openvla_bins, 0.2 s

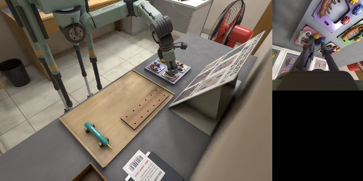R 192 -112 778, 36 58 73, 2 -79 61, 20. Base. Camera 520, 3 -69 -72

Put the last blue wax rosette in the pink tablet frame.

128 126 126 128 128 128 43 128 128 128
